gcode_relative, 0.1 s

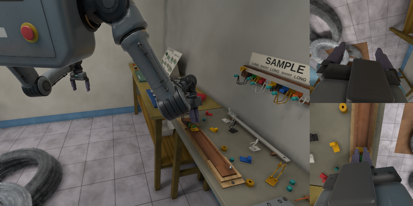R 258 -547 905, -34 -25 -91, -60 80 1, 13. L 505 238 936, 0 0 -100, 0 -100 0, 94. Base. Camera -493 -440 1387, 88 13 -46, 15 -99 0

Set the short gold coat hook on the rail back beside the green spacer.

T1 G91 G1 X0.0 Y0.0 Z0.0 A0.0 B0.0 C0.0 S26.7
